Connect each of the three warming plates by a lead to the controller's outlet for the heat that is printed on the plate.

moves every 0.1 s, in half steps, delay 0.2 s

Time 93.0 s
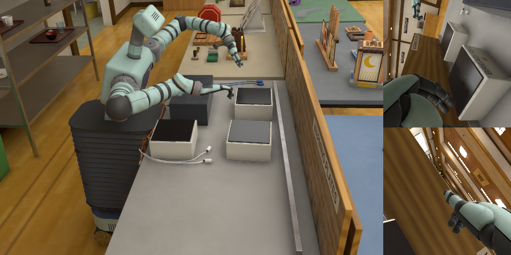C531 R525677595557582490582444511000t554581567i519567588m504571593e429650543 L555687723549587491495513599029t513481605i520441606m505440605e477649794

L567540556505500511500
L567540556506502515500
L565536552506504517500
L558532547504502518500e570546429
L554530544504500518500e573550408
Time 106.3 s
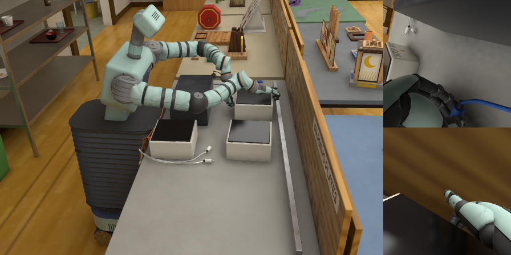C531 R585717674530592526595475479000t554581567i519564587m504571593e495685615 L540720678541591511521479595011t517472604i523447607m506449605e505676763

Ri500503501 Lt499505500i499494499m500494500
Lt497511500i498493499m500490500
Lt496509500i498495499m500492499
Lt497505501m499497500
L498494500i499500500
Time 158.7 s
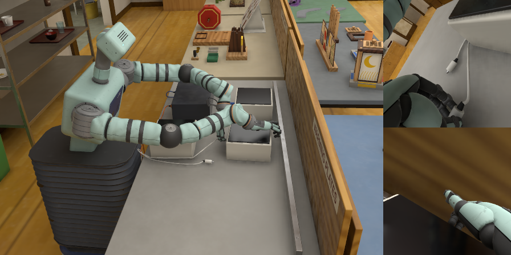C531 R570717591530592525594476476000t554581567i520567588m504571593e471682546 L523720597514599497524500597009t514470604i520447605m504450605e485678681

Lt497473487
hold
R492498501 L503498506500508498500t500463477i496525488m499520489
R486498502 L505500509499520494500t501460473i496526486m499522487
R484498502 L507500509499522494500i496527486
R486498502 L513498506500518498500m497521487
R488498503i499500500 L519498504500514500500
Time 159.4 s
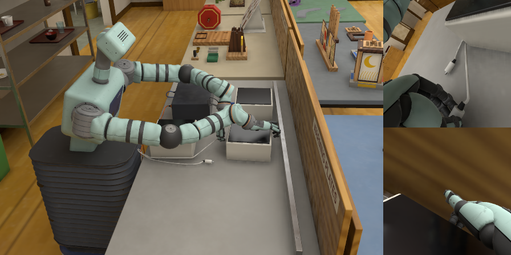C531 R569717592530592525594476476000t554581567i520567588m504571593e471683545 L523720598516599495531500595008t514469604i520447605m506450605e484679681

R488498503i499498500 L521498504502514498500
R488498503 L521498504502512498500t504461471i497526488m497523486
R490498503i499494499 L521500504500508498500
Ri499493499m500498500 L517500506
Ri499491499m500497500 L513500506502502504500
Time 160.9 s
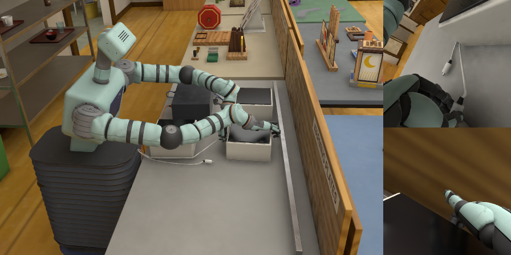C531 R570717592530592525594476476000t554581567i519563587m504570593e471683545 L526720598516598493542500591010t521467603i519441606m506447606e485679678

Ri500501500 Lt497512501i500494499m500493499
Ri500501500 Lt495513502i501494499m500493499
Ri500502500 Lt494511502i502496499m500494499
Ri500502501 Lt495506501i502501500m500499500
Ri500502501 L496488500i501504500
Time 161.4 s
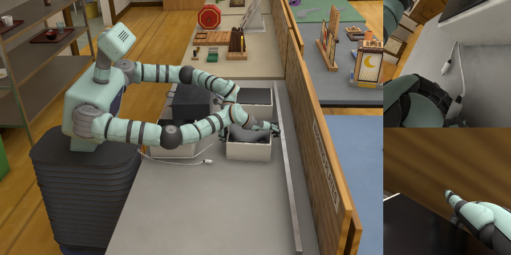C531 R569717592530592525594476476000t554581567i519565587m504570593e471683545 L526720599516598493542499591025t519475603i518436606m506440605e485679678

L494476501t498501500i500505500m500502500
Ri500501500 L496466502i500504500
L499462506t499501500m500501500
L499462510
L501462512
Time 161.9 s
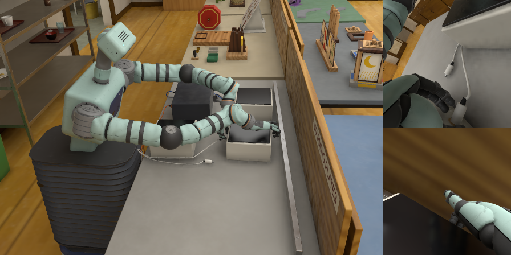C531 R569717592530592525594476476000t554581567i519567588m504570593e471683545 L526716599516598493542499591029t514481604i520439605m506439605e485677678

L501472512
hold
hold
hold
hold
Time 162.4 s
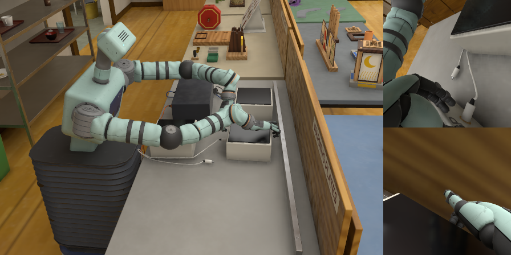C531 R569717592530592525594476476000t554581567i519567588m504570593e471683545 L527709602516598493542499591029t513481604i520440605m506440605e485673680

Lt499500500
R494496499
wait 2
Lt498500500
hold
L498498498500498500500t499500500
L493502495498490498500t500494499i500504499m500503499
L491510489496480498500t501486497i499507498m500506498
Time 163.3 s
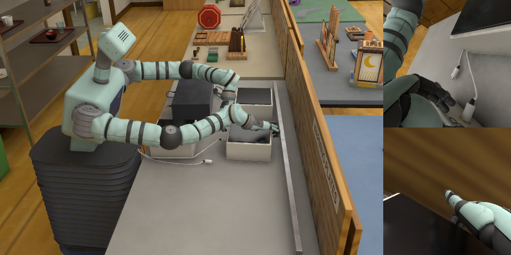C531 R569717592530592525594476476000t554581567i519567588m504570593e471683545 L527709601516598493542499591029t513481604i520440605m506440605e485673680

L488516487496468498500t502479494i499511497m499510497
R496496498 L484520484494462499500t499504501i500497501m500498501
L486524486494468499500i501494502
L491528491496478498500e497510506
L493526495498488500500t500506501
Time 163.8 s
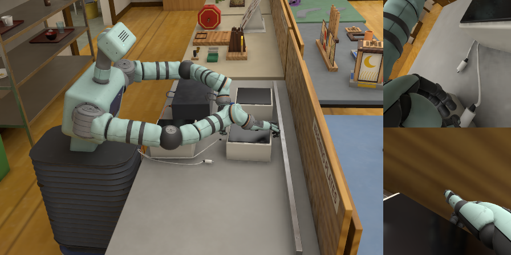C531 R569717592530592525594476476000t554581567i519567588m504570593e471683545 L524714598519598494518503598013t513471603i519445604m505445604e484675685

L496522498500496500500
L498514500
L498506500t500501500
L498502498
Lt500496500i500504500m500502500
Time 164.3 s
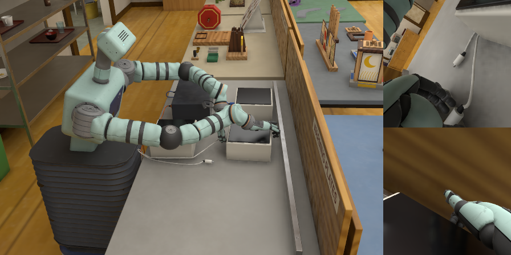C531 R569717592530592525594476476000t554581567i519567588m504570593e471683545 L524720597520598494510504599026t513480604i520441606m505441605e484677686

Lt500495500i500506500m500505500
Lt500495500i500506500
Lt500496500i500506500m500505500
Lt500496500i500506500m500505500
Lt500496500i500501499m500505500
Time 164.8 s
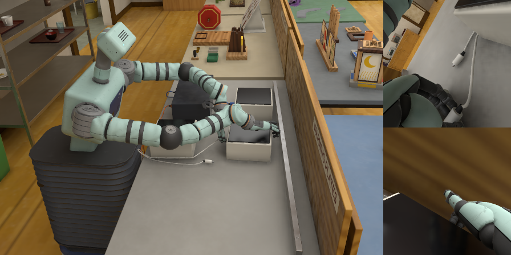C531 R569717592530592525594476476000t554581567i519567588m504570593e471683545 L524721597520598494510504599017t513475604i520446606m505445605e484678686

Lt500496500m499500500
Lt501492497i499507498m500504498
Lt502483494i498513497m499508496
Lt502476489i497516495m499513494
Lt502477490
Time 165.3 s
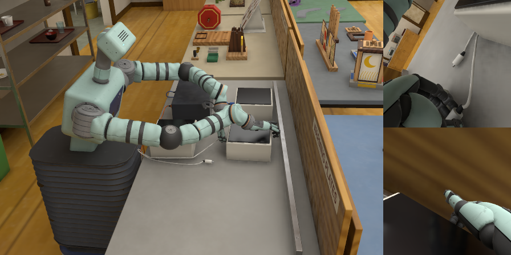C531 R569717592530592525594476476000t554581567i519567588m504570593e471683545 L524721597520598494510504599012t513472604i521448606m505448605e484678686

Lt502476490i497516494
Lt503477490
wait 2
R494496501 L498498504500506498500t505466481i495521490m500517491
R492496503 L498498504499512494500t507459473i494526487m500521488
R488496501 L500498504500514496500t507459472i493526486
R486496502 L504498502500514500500
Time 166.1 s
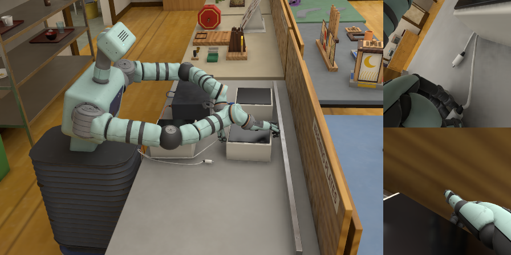C531 R569717592530592525594476476000t554581567i519567588m504570593e470683545 L524721597520598494512504599009t513471604i521449606m504449605e483678686

R486496502 L508498501500514500500i493527485
R486498502 L510498501500514498500
R488498501i500495499 L510498501500510498500
R490498503i500493498 L510500503500506500500
Ri500491498 L510500503t501461473i493530484
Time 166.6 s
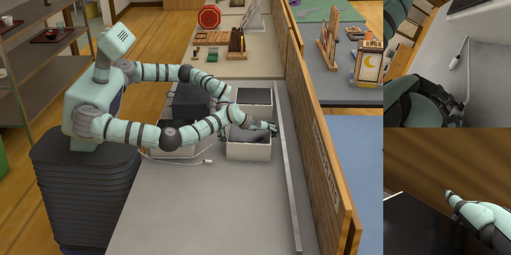C531 R567717592530592525594476476000t554581567i520573589m504573593e470684543 L525720597520597490525504597008t517470603i522448606m504450604e484680684

R494498503i499490497m500496500 Lt502461473i493528486
R506498499i499489497m499495499 L502500504502494498500
R516496498i499488497m499494499 L498500502502488498500
R512496499i500490497 L498500502
Ri500494498m500501500 Lt502468482i495522491m500516492
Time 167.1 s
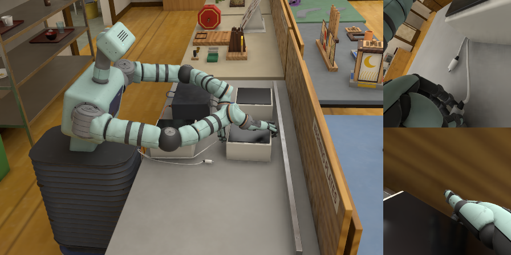C531 R567717592529592525594477476000t554581567i519571588m504572593e470684544 L525720597520597490527504596008t518469603i522447606m504450604e484680683

L500500502500498500500t501488496i498508498m500506498
Ri500498500 Lt501500500i501500500m500499500
Ri500499500 Lt501501500i501499500
Ri500500501 Lt500501499i501498499m500499499
Ri500501500 Lt500502499i500498499m500499499
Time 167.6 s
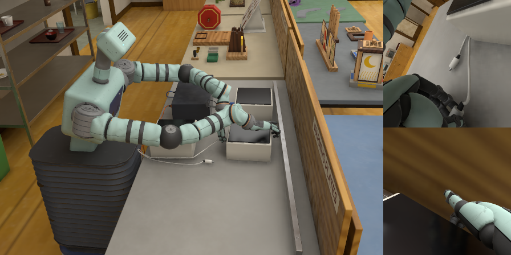C531 R569717592530592525594476476000t554581567i519563587m504570593e471683546 L525720597521597491523504597011t517471604i521446607m504449605e484680684

Ri500501500 Lt499506500i500495499m500495500
Ri500502500 Lt497510501i499493499m500490500
Lt496508501i499495499m501490500
Ri500502501 L496496500i499499500m501496501
Ri500502501 L496494500t498502500m501501500
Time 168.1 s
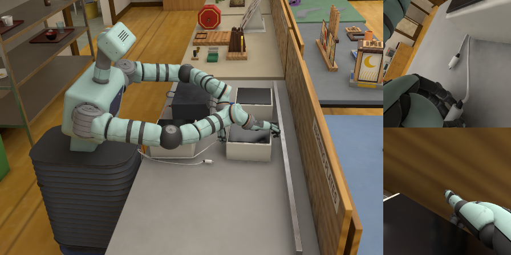C531 R569717592530592525594476476000t554581567i519565587m504570593e471683546 L525721598521597491523504597023t517477604i521440606m504443605e484680685

L496482500m500502500
L496468500t499500500
L497462504
L497462508
L497464512
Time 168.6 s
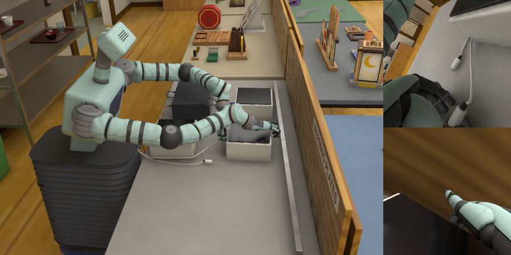C531 R569717592530592525594476476000t554581567i519567588m504570593e471683545 L525718598521597491523504597030t514481604i520439606m505439605e484678685

L499466512
L499478508
hold
hold
hold
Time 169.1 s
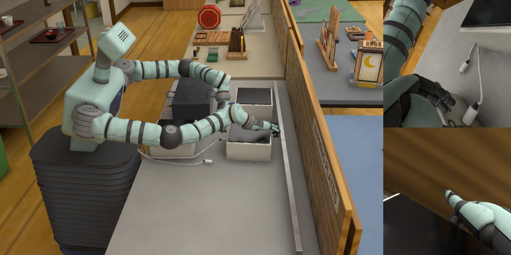C531 R569717592530592525594476476000t554581567i519567588m504570593e471683546 L525709601521597491523504597029t513481604i520439606m505439605e484674687

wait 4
R500494498 L494486513498496496500
R504490498 L489474529495492493500
R502474500 L485462546493490489500
R500458500 L483454557490488487500
R494450499 L482450565490486485500e465476573
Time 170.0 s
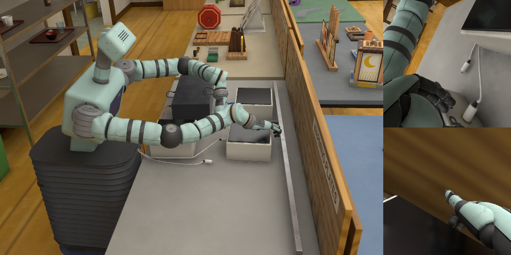C531 R571716592530592525594476476000t554581567i519567588m504570593e471682546 L524706605525596490519506598029t513481604i520439606m505439605e482673692

R487450492498500498500 L482448567490486485500
R469452476493498495500 L482448567492484485500
R451456462489496493500e491498425 L482448567492484485500
R437460447487496494500e483498411 L482446565492484483500
R428462442485494494500e475498410 L482448565494486483500
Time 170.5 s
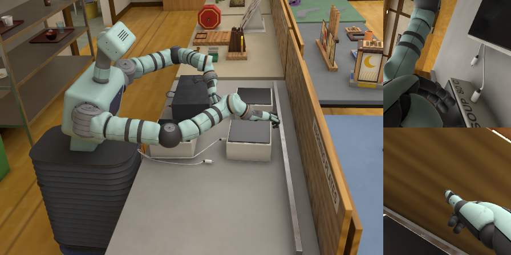C531 R567703588532592522593472478000t554581567i519567588m504570593e471678541 L520692623541590486506513599029t513481604i520439606m505439605e471666713

R426464442485494492500 L481450563496488484500
R426470442485494492500 L483452558497488488500
R428474442485496494500 L487462546497492492500
R430476442485496494500 L492470533
R430476442485494494500 L494482519
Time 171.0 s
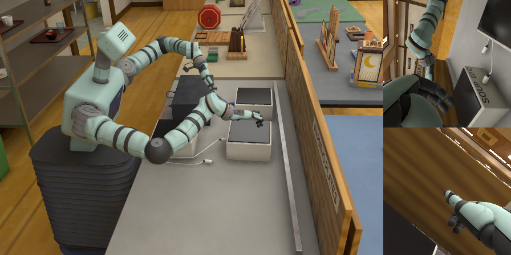C531 R548694573540591511592462487000t554581567i519567588m504570593e463678516 L516679641555582487496518598029t513481604i520439606m505439605e454657729

R430476442485494492500
R428474440485496492500e444476434
R424472439485496492500
R424472441485494492500
R428474442487494492500
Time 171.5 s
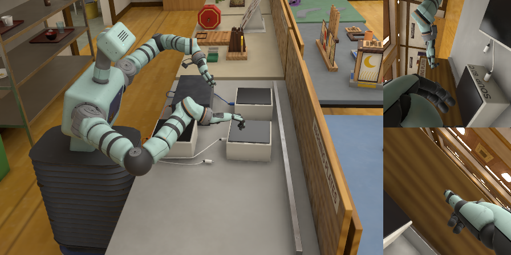C531 R529688556547588500588453497000t554581567i519567588m504570593e449674497 L515676644556582487496519598029t513481604i520439606m505439605e449654731

R430476442487496492500
R430474442487496492500
R428470440489496493500
R428470440491496495500
R440476453
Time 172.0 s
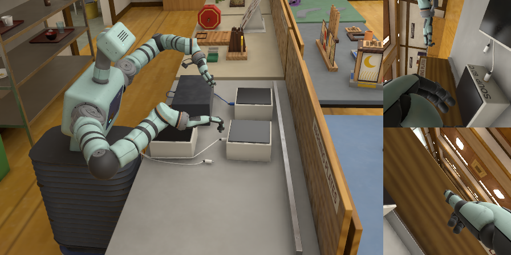C531 R510681540555583492583445507000t554581567i519567588m504570593e427664481 L515676644556582487496519598029t513481604i520439606m505439605e449654731

R458482469498500500500
R480488484
hold
L500498500
hold
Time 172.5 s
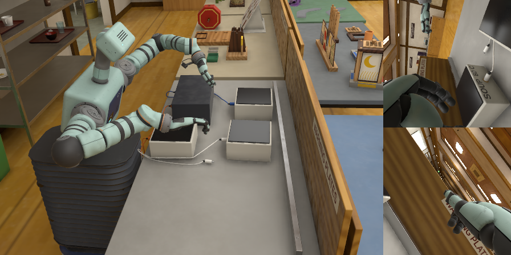C531 R499676531557582490582444510000t554581567i519567588m504570593e404649478 L515676644556582487496518598029t513481604i520439606m505439605e449655731

L496498498i500501500m500501501
L494502487500502502500t500495499i499504499m500502499
L494510468502504504500t499500500i500501500m500501500
L493520444503508506500
L491528425501512508500t500502501
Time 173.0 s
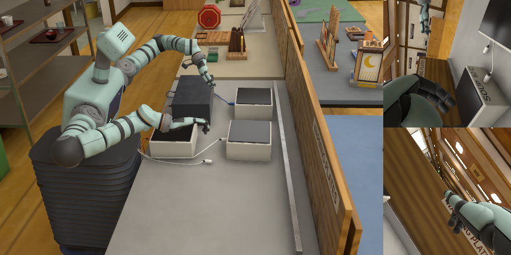C531 R499676531557582490582444510000t554581567i519567588m504570593e404649478 L515677642555583487497518598026t513479604i520442605m505441605e450655731

R498498498 L488530417501514508500
L486530415498516504500
L485532413496516502500e554530445
L485534411496516502500
L485534409498516504500
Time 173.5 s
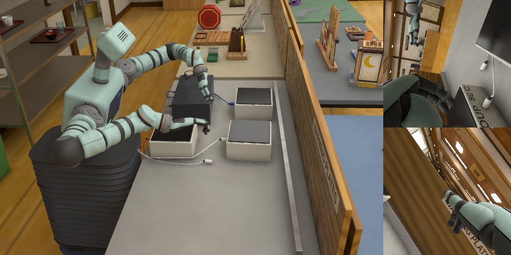C531 R499677531556582490583444510000t554581567i519567588m504570593e404649478 L512686620548586481508517598028t513481605i520441606m505440605e466663719

L487534409503516506500
L487534409509514509500
L487532409514510512500
L487530411520508518500
L489530413527508521500
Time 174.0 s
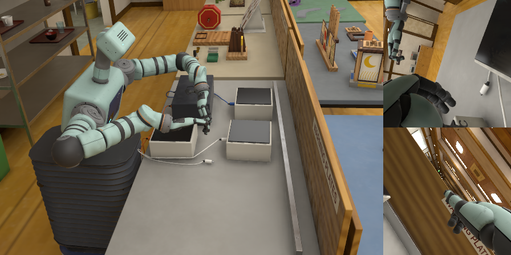C531 R499677531556582490583444510000t554581567i519567588m504570593e404649478 L509697594539590479521514597028t513481605i520441606m505440605e480670699

L490530417529506521500
L491530425526502519500
L494528448518500512500
L495528472509500505500
L497522492502500502500
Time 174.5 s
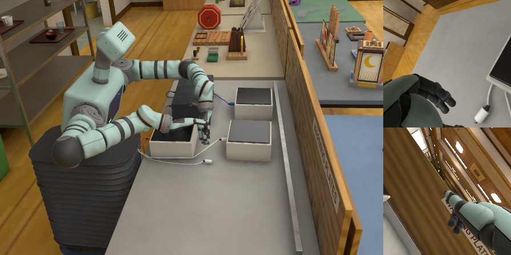C531 R499677530556582490583444510000t554581567i519567588m504570593e404649478 L506707572520598500525495597028t513481605i520441606m505440605e487667667

L498514500
L498506502
hold
hold
hold
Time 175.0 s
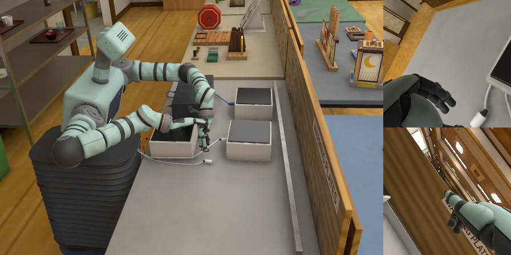C531 R499677530556582490582444510000t554581567i519567588m504570593e404649478 L505712570519598502525493597028t513481605i520441606m505440605e486669661

hold
hold
L498496504
L501496506
hold
L498496502
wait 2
L498512500
L498528498500498500500
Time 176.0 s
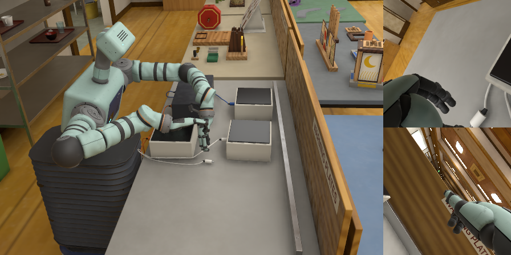C531 R499677530556582490582444510000t554581567i519567588m504570593e404649478 L506712570519598502525493597028t513481605i520441606m505440605e486669661

L498542498
L496552497498498500500
L496548498498498500500
L498538500500498500500
L498526502
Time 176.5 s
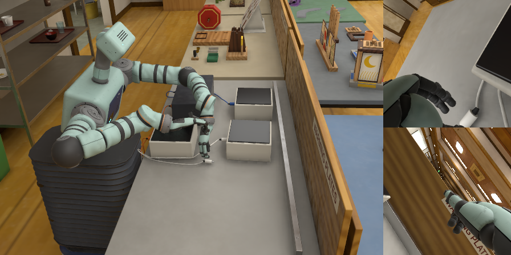C531 R499677530556582490583444510000t554581567i519567588m504570593e404649478 L505721569518598502524493597028t513481605i520441606m505440605e486675661

L498514502
L498506502
L498504502
hold
Li500499500
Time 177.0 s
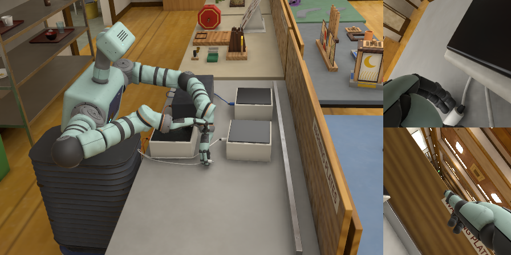C531 R499677530557582490582444510000t554581567i519567588m504570593e404649478 L505728569518598502523493597028t513481605i520441605m505440605e485679660

Lt500496500i500503500m500502500
Lt500494500i500505500m500505500
Lt500494500
Lt500495500i500505500m500505500
Lt500495500i500505500m501505500
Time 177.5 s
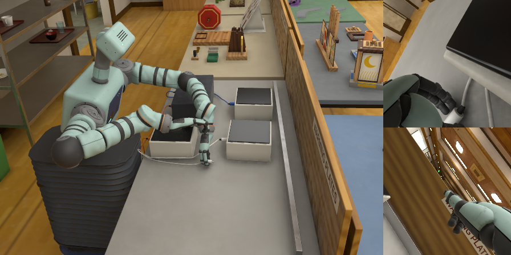C531 R499677530556582490582444510000t554581567i519567588m504570593e404649478 L505728569518598502523494597021t513477605i520444605m505443605e485680660

Lt500495500i500505500m501505500
Lt500499500i500505500m500505500
Lt500494498i500503499m500502499
Lt501484494i499506497m499506497
Lt503475489i498510496m499509495
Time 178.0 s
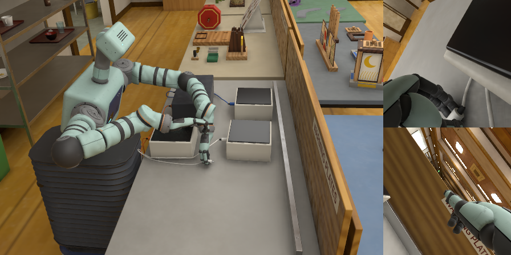C531 R499677530557582490582444510000t554581567i519567588m504570593e404649478 L505728569518598502523494597013t513474605i520449606m506449606e485680660

L498498504t503474489i498511496m499511495
L498488502i498512495m499511494
L498476502
L498460502
L498452502i498512496m500511495e504470498
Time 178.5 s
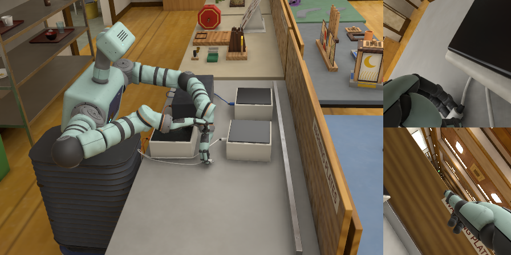C531 R499677530556582490583444510000t554581567i519567588m504570593e404649478 L505727569518598503523493597010t513471604i520449605m505449605e485679660

L498458502
L498468502
L498482502
L498492502
hold
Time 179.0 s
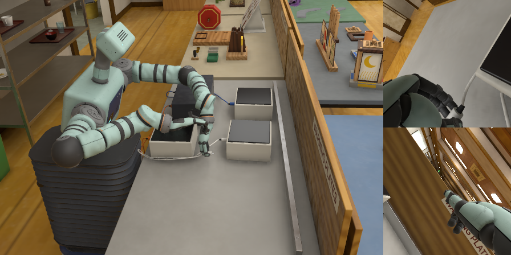C531 R499677530557582490582444510000t554581567i519567588m504570593e404649478 L505718569518598502523493597010t513471604i519448605m505449605e486673661

hold
L496490500496500498500
L494484501489500495500
L492476501481498492500
L490466499473498491500
L486458498467498490500
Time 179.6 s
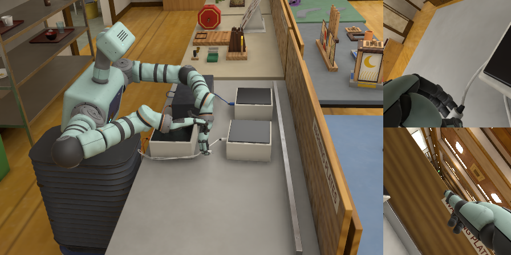C531 R499677530557582490582444510000t554581567i519567588m504570593e404649478 L505716569520598499523496597010t513471604i519448605m505449605e486672662

L483454496462498486500
L483456496466498488500
L483462496473498491500
L488470497481498494500
L492480499489500495500
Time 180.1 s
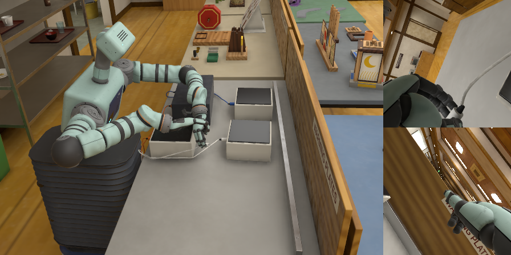C531 R499677530557582490582444510000t554581567i519567588m504570593e404649478 L502705567530591471522523595010t513471604i519448605m505449605e486677673

L496490500
hold
Lt502476489
hold
hold
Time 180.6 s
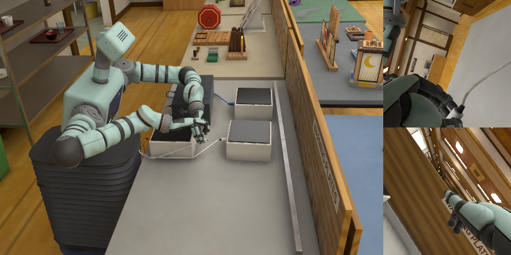C531 R499677530556582490582444510000t554581567i519567588m504570593e404649478 L501701566534586463522531592010t513471604i519448605m505449605e485679675

hold
B497500500
B489500500
B477499500
B464499500
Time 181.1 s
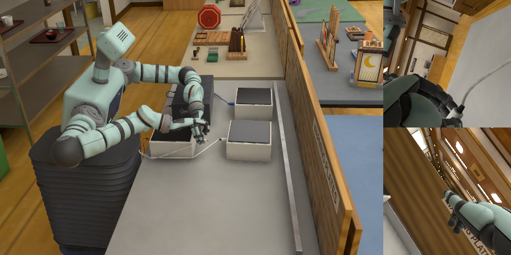C531 R499677530556582490583445510000t554581567i519567588m504570593e403649478 L500702566533587463522531592010t513471604i519448605m505449605e485679675

B454498500
B446498500
B441498501
B438498501
B438498500
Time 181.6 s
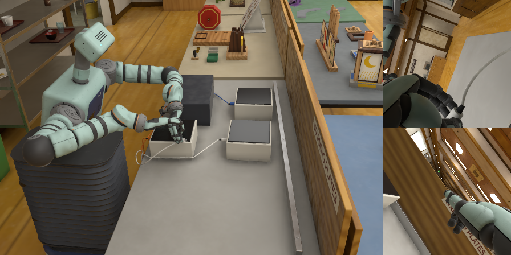C531 R474676533557582490582444510000t554581567i519567588m504570593e382648480 L476701568534586463522531592010t513471604i519448605m505449605e464679677

B440498500
B444498500
R500498502 B451499500
Lt501477490i498513495 B461499500
B472499500
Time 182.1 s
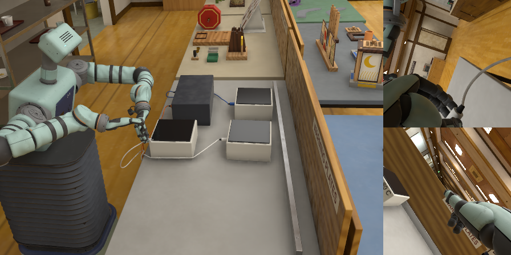C531 R441676536557582490582444510000t554581567i519567588m504570593e350649483 L443701571534586463522531592010t513471604i519448605m505449605e431679680

B484499500
B495502500
B502510500
B507522500
B510534500
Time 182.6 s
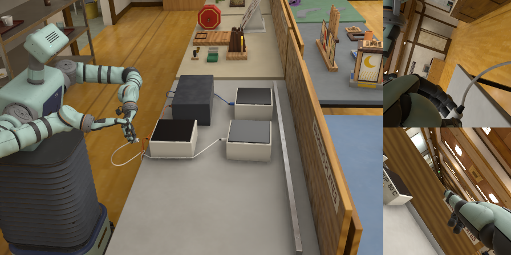C531 R432677537557582490582444510000t554581567i519567588m504570593e337650484 L433701572534587463522531593010t512471604i519448605m505449605e417679682

B512544500
B514552500
B516557500
B516559500
B516557500
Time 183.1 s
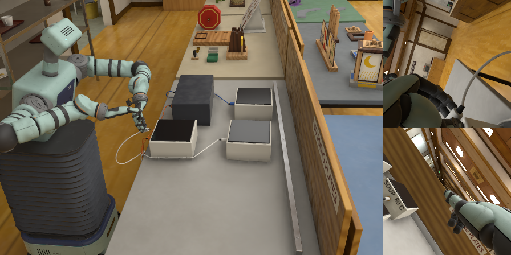C531 R441676560557582490582444510000t554581567i519567588m504570593e345649503 L442701595534586463522531592010t512471604i519448605m505449605e425679701

B515553500
B512547500
B510537500
B507525501
B503513501
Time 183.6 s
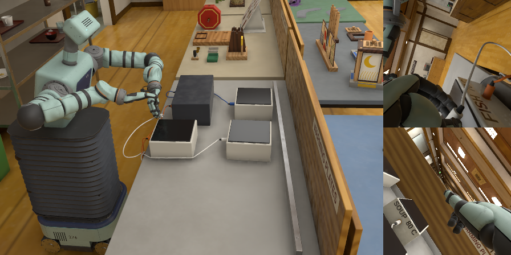C531 R452677588556582490583445510000t554581567i519567588m504570593e356649532 L454701623533586462522532592010t512471604i519448605m505449605e437679730

hold
hold
hold
hold
hold
